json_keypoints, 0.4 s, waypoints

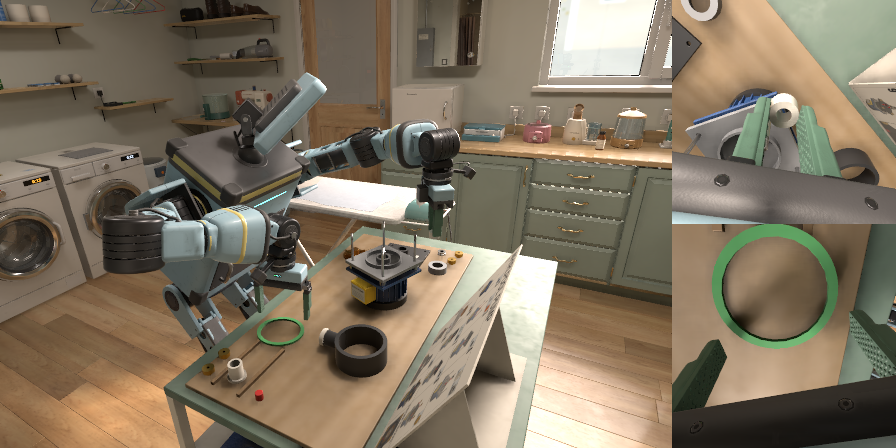R 368 -208 56, -3 -6 -100, -96 -27 4, 107. L 643 67 213, 0 1 -100, 58 -82 -1, 24. Base. Camera 931 -845 633, -49 78 -39, 86 52 -5
{"right": {"points": [371.1, -200.7, 175.6, 429.2, -190.0, 53.3, 306.8, -225.0, 58.4]}, "left": {"points": [643.3, 65.1, 332.9, 656.1, 48.4, 212.7, 630.6, 84.6, 213.2]}, "base": [0.0, 0.0, 0.000]}

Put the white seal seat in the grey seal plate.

{"right": {"points": [371.0, -200.3, 175.7, 429.5, -189.5, 53.3, 306.3, -225.3, 58.6]}, "left": {"points": [569.4, 32.8, 365.3, 577.8, 20.5, 245.2, 562.3, 48.5, 245.5]}, "base": [0.1, 0.5, 0.000]}
